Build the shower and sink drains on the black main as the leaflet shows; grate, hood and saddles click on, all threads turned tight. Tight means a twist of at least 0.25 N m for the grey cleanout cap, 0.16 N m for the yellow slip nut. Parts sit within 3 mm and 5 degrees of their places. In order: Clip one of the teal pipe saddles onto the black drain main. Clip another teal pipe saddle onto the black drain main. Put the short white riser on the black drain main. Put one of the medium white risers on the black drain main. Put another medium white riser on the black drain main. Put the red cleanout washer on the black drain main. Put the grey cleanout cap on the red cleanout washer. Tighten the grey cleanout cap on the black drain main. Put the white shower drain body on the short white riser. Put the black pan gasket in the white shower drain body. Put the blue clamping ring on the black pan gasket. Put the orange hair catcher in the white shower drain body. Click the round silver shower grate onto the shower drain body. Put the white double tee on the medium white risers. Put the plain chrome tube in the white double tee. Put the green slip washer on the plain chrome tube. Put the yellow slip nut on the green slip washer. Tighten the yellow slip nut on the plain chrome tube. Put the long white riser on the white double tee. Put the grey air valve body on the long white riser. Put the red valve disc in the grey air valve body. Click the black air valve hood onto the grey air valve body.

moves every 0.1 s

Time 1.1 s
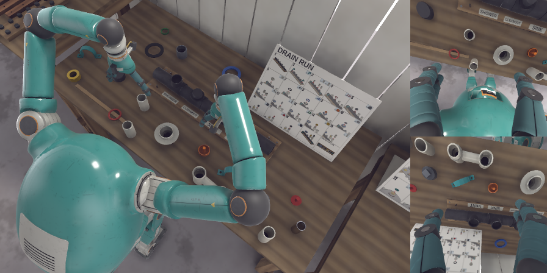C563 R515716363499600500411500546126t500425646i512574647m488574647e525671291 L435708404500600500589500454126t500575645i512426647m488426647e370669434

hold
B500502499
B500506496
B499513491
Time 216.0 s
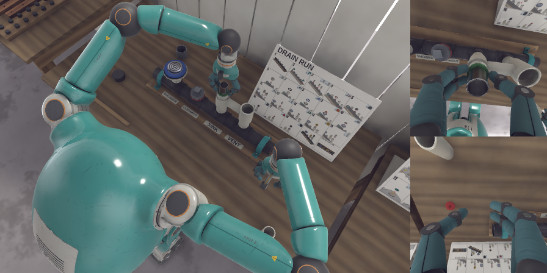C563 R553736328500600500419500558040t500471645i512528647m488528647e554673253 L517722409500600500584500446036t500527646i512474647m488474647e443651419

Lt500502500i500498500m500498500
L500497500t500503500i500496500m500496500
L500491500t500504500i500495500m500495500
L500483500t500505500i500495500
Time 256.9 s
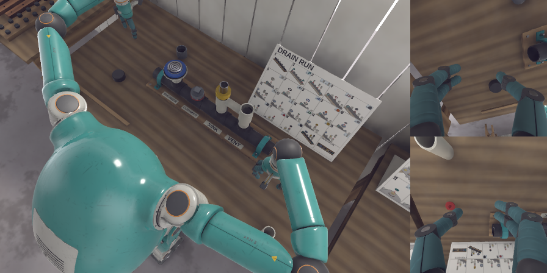C563 R553736328500600500419500558058t500462645i512537647m488537647e554673253 L416740502500600499551499414064t500541645i512460647m488460646e370682443

L489524510501495501500
L497515504
hold
hold
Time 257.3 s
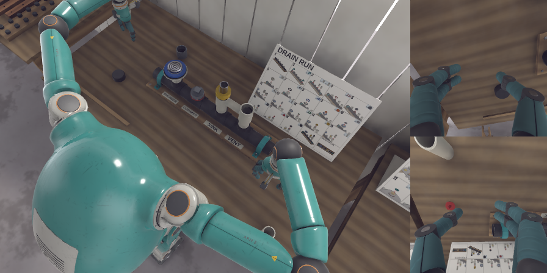C563 R553736328500600500419500558058t500462645i512537647m488537647e554673253 L413747505500600500554500416064t500541645i512460647m488460646e371684444

hold
B500500495
B500500483
B501499465
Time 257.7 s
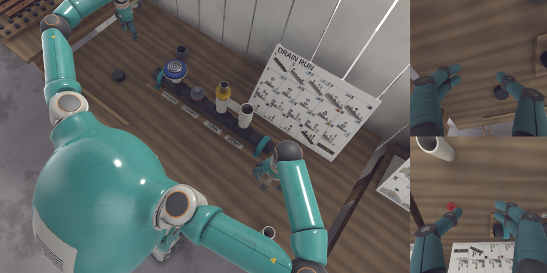C563 R553736326500600500420500560058t500462645i512537647m488537647e552673250 L417746505500600500553500415064t500541645i512460647m488460646e373684445

B502498450
B502498440
L500500500 B502498436
B501498440
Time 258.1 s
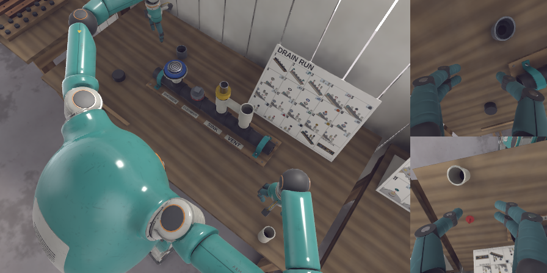C563 R555737304500600500431500572058t500462645i512537647m488537647e541673230 L451746504500600500537500407064t500541645i512460647m488460646e398684452

B501498450
B501499466
B501500483
hold
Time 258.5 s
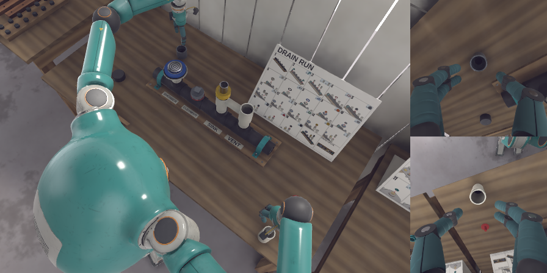C563 R554737290500600501439499580058t500462645i512537647m488537647e532673218 L473746500499600500527500404064t500541645i512460647m488460646e414684455

hold
hold
hold
hold
hold
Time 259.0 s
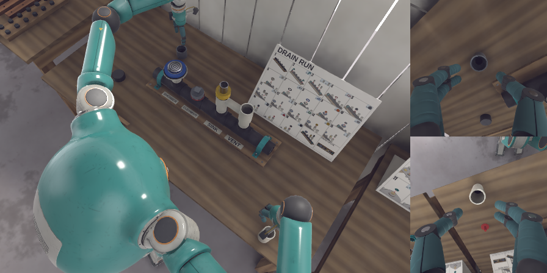C563 R554736290500600500439500579058t500462645i512537647m488537647e532673218 L472746501500600500527500404064t500541645i512460647m488460646e414684455

R499506499
R498512497
R498515496
R498514496
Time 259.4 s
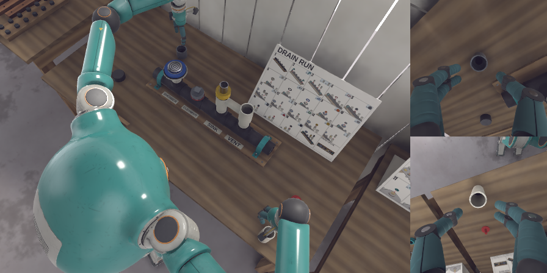C563 R553741289500600500439500579058t500462645i512537647m488537647e532673218 L472746501500600500527500404064t500541645i512460647m488460646e414684455

R499509498
hold
R500500500
hold
R500501499m500499500
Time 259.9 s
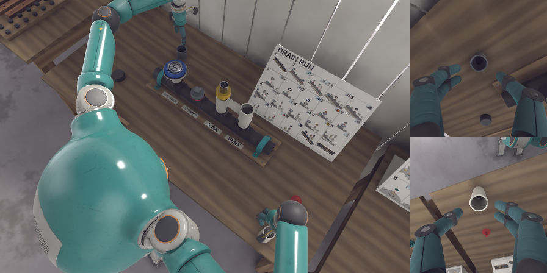C563 R553743289500600500439500579058t500462645i512537647m488537647e531673217 L472746501500600500527500404064t500541645i512460647m488460646e414684455

R499510498t500508499i500494499m500494499
R498521497t500502500i500498500m500498500
R498526498t500511498i500492499m500492499
R499523499t500498500i500501500m500501500
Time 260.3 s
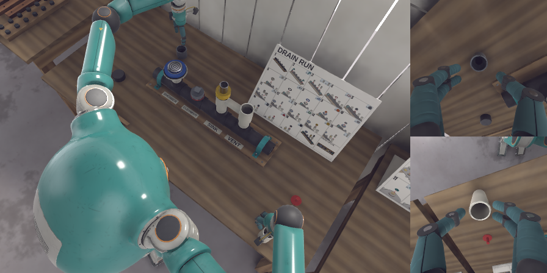C563 R552751288500600500439499579045t500469644i512532646m488531646e532673218 L472746501500600500527500404064t500541645i512460647m488460646e414684455

R500514500
hold
hold
Rm500501500
Rt500504500i500496500m500496500
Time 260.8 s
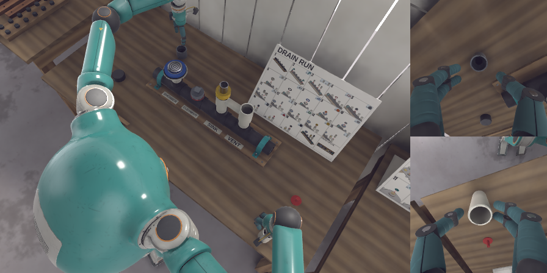C563 R552754288500600501439499579053t500464645i512534646m488534646e533673218 L472746501500600500527500404064t500541645i512460647m488460646e414684455

Rt500511500i500489500m500488500
Rt500511500i500489500
Rt500511500i500489500m500489500
Rt500510497i500493498m500492498
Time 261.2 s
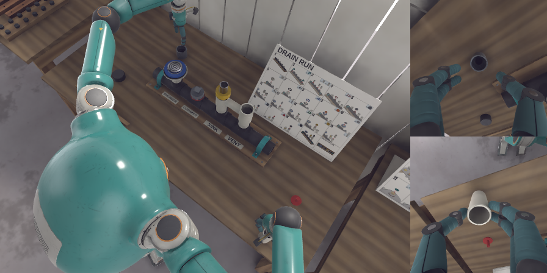C563 R552754288500600501439499579035t500473646i512525647m488525647e533673218 L472746501500600500527500404064t500541645i512460647m488460646e414684455

Rt500526489i500481494m500480493
Rt500540478i500470487m500469486
Rt500540477i500469486m500467485
Rt500540477i500466485m500464484
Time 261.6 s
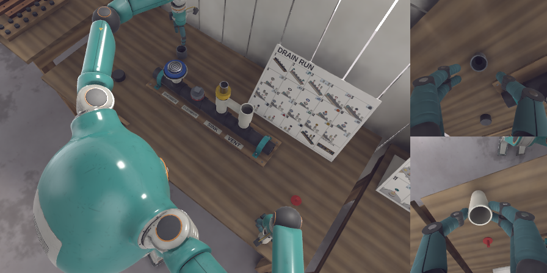C563 R552754288500600501439499579032t500476644i512525646m488525647e533673218 L472746501500600500527500404064t500541645i512460647m488460646e414684455

hold
hold
R500487500
R500474503
R498463516
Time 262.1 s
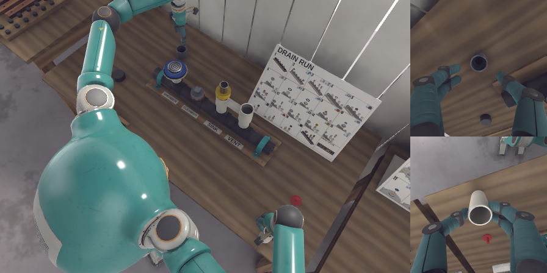C563 R552748288500600501439499579032t500476644i512525646m488525647e532673217 L472746501500600500527500404064t500541645i512460647m488460646e414684455

R497459531
R496463544
R496469553
R495473556e531482552
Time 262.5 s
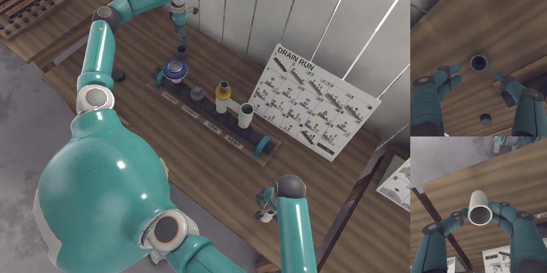C563 R551733306500600500439500579032t500476644i512525646m488525647e543669231 L472746501500600500527500404064t500541645i512460647m488460646e414684455

R495474556e525479554
R495473556
R495473556
R495474556
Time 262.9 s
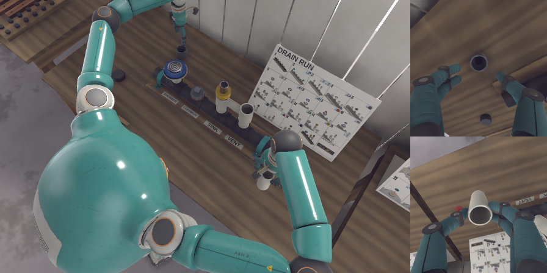C563 R549721330500600500439501580032t500476644i512525646m488525647e552661255 L472746501500600500527500404064t500541645i512460647m488460646e414684455

R495473556
R495473556e500484555
R495473556501500501500e495484555
R496473555e491486554
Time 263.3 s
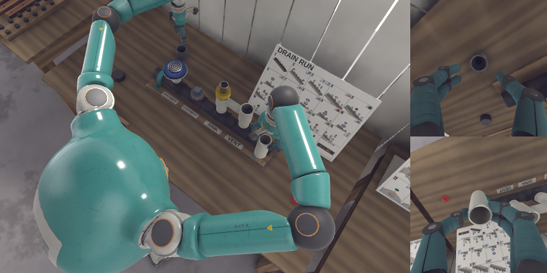C563 R547709354500600500440500580032t500476644i512525646m488525647e553654279 L472746501500600500527500404064t500541645i512460647m488460646e414684455

R496474555
R496474555
R495474556
R495477557
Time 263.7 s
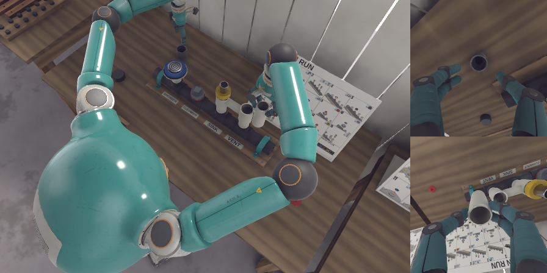C563 R545698378500600500440500580032t500476644i512525646m488525647e546651304 L472746501500600500527500404064t500541645i512460647m488460646e414684455

R496484554e469500558
R497500540500500500500e476505541
R499513522
R501513509
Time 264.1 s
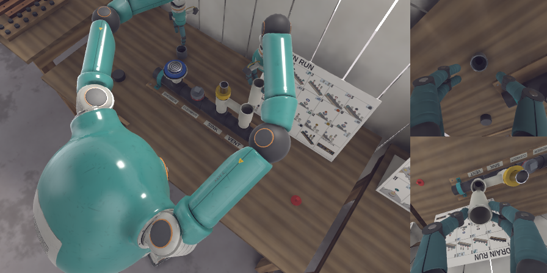C563 R543697396499600499439500579032t500476644i512525646m488525647e537653323 L472746501500600500527500404064t500541645i512460647m488460646e414684455

hold
hold
hold
R494502493502500500500
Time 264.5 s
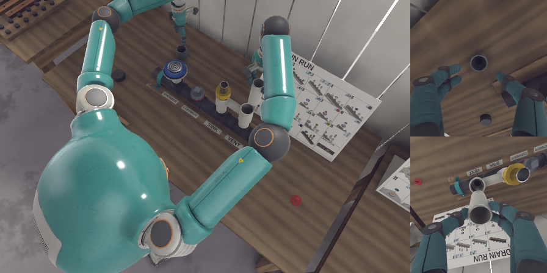C563 R544698397500600500439500580032t500476644i512525646m488525647e537654323 L472746501500600500527500404064t500541645i512460647m488460646e414684455

R488505487503500500500
R488507487t500539479m500464483
R491509491501500500500
R495510496
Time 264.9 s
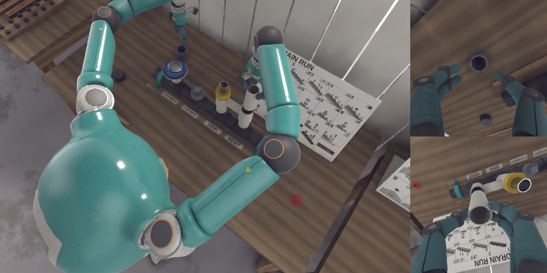C563 R539701392500600503439498579032t500476644i512525646m488525647e542653316 L472746501500600500527500404064t500541645i512460647m488460646e414684455

R499510498
R500511499500500501500
R500511500e502503500
R500514501e501502499
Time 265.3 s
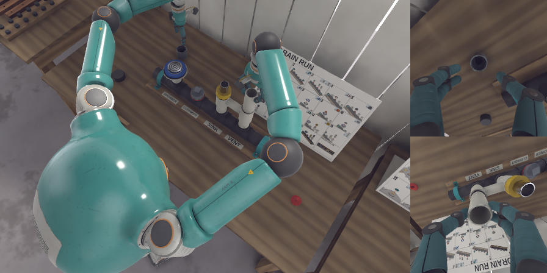C563 R538704391499600504439497579032t500476644i512525646m488525646e543654315 L472746501500600500527500404064t500541645i512460647m488460646e414684455

R501517501
R501517500
R501518500
R501515500t500540477m500465484
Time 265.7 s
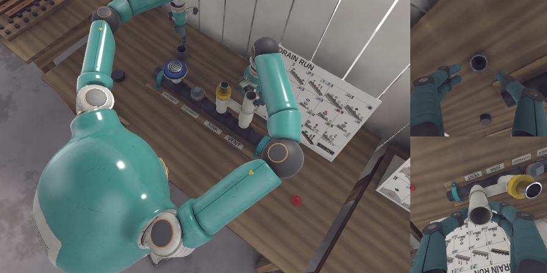C563 R538709391500600504439497579031t500476644i512524646m488524646e544655314 L472746500500600500527500404064t500541645i512460647m488460646e414684455

hold
R501509501
R501504500
R501504500
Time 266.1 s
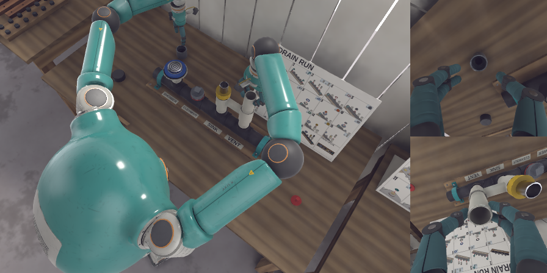C563 R538709391499600504439497579031t500476644i512524646m488524646e544656314 L472746501500600500527500404064t500541645i512460647m488460646e414684455

hold
R501504500
hold
Rt500532485i500474491m500473490
R501503500t500511497i500491498m500490498
Rt500499500i500501500m500501500
R501502501t500498500i500501500m500502500
R501499500t500497500i500502500m500503500
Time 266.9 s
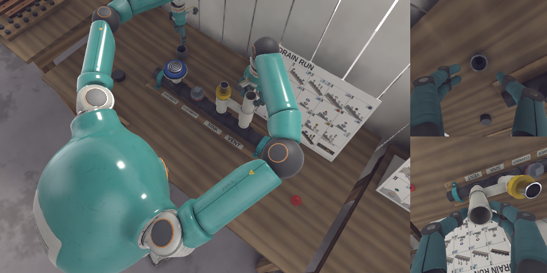C563 R538709391499600503439497579036t500474644i512527646m488527647e544656315 L472746501500600500527500404064t500541645i512460647m488460646e414684455

R501489500t500497500i500503500m500503500
R500478500t500493501i500506500m500506500
R500472500i500506500
R500474500i500503500m500503500e491488502
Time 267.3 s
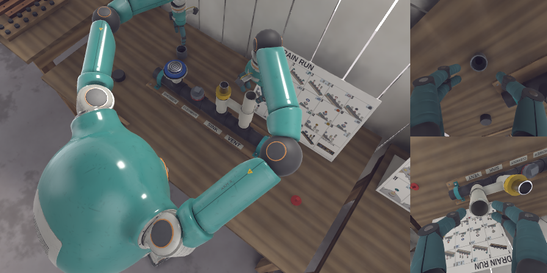C563 R539703391499600503439497580045t500469645i512531646m488531647e542653315 L472746501500600500527500404064t500541645i512460647m488460646e414684455

R500484500
hold
hold
R501488499500501500500 L500510499t500502500i500498500m500498500
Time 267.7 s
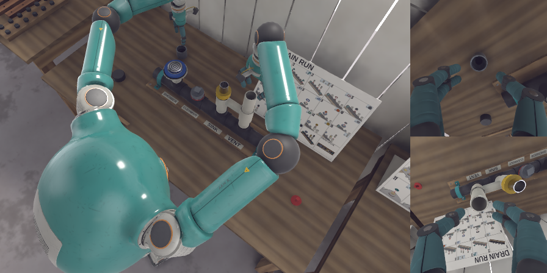C563 R539697391499600503439497580050t500466645i512533646m488533647e540651315 L472746501500600500527500404064t500541645i512460647m488460646e414684455

R503478495500503500500 L499520499
R512485483500505500500 L498524499
R522502469499507500500 L498522499
R527520462499508500500e522504460 L500514498
